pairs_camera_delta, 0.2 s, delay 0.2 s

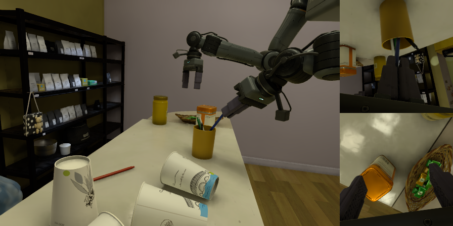R 98 -126 1008, -9 99 11, -45 -14 88, 94. L 171 -3 632, -55 50 67, -83 -21 -52, 6. Base. Camera 280, 6 -98 -21

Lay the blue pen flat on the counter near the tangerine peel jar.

R: position x=+0 y=+0 z=+0 | L: position x=+14 y=-73 z=-9 rotation rx=-3.3 ry=+2.3 rz=+3.7 grip=-6 | base forward=+0 left=+0 turn_left=+0.0
